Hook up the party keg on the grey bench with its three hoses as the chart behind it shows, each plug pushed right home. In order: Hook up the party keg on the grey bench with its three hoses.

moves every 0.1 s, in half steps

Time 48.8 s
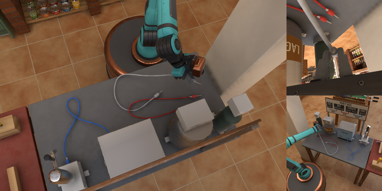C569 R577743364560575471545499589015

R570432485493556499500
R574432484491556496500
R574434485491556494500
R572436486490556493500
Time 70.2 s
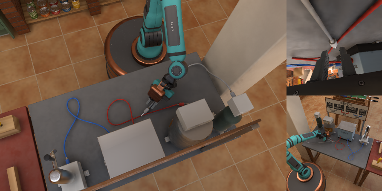C569 R527781342449565443574500433023

R485542487
R489534491
R487524488
R484514485
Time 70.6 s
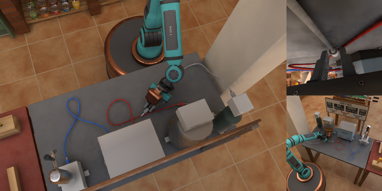C569 R526786340450565443575500434023

hold
R491502492
hold
hold
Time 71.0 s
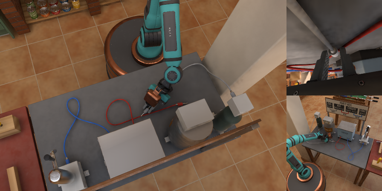C569 R524786339450565442575500434023

hold
R499502498501500502477
hold
hold
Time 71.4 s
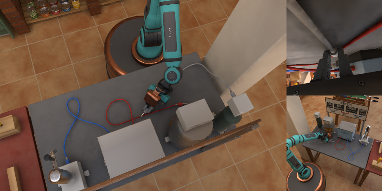C569 R524786339450564442575500434015

R498500501
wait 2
R507468505499494498500
R517436507499488498500
R528408510499478498500
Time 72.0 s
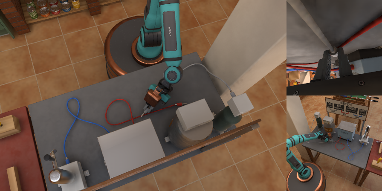C569 R524785339450565442576500435015

R538398515500472500500
R547400517500462500500
R553402518500454500500
R559404520500448500500
